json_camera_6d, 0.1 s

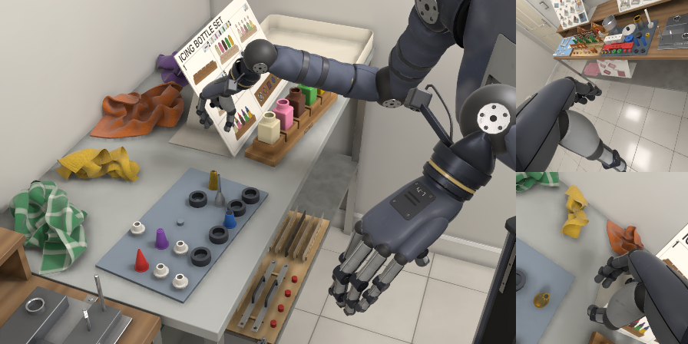R -95 -113 1521, 0 79 62, -90 -27 34, 34, tips 15 22 124, 24 71 126, 7 71 126, -10 40 66, -22 39 60. L 145 120 757, 0 79 61, 90 -27 34, 96, tips 15 12 123, 21 -106 124, 4 -106 125, -13 -107 122, -28 -104 102. Camera 997, 0 -79 -62
{"right": {"position": [-0.095, -0.113, 1.521], "rotation": [-0.435, 0.558, -0.707, -0.901, -0.267, 0.343], "gripper": 0.034, "thumb": [0.015, 0.022, 0.124], "index": [0.024, 0.071, 0.126], "middle": [0.007, 0.071, 0.126], "ring": [-0.010, 0.040, 0.066], "little": [-0.022, 0.039, 0.060]}, "left": {"position": [0.145, 0.120, 0.757], "rotation": [-0.436, -0.553, 0.710, 0.900, -0.269, 0.343], "gripper": 0.096, "thumb": [0.015, 0.012, 0.123], "index": [0.021, -0.106, 0.124], "middle": [0.004, -0.106, 0.125], "ring": [-0.013, -0.107, 0.122], "little": [-0.028, -0.104, 0.102]}}

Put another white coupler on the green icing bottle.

{"right": {"position": [-0.128, -0.081, 1.490], "rotation": [-0.423, 0.562, -0.711, -0.906, -0.260, 0.334], "gripper": 0.034, "thumb": [0.015, 0.022, 0.124], "index": [0.023, 0.072, 0.126], "middle": [0.007, 0.071, 0.126], "ring": [-0.010, 0.041, 0.065], "little": [-0.021, 0.039, 0.060]}, "left": {"position": [0.145, 0.120, 0.757], "rotation": [-0.437, -0.553, 0.709, 0.899, -0.270, 0.344], "gripper": 0.096, "thumb": [0.015, 0.012, 0.123], "index": [0.021, -0.106, 0.124], "middle": [0.004, -0.106, 0.125], "ring": [-0.013, -0.107, 0.122], "little": [-0.028, -0.104, 0.102]}}
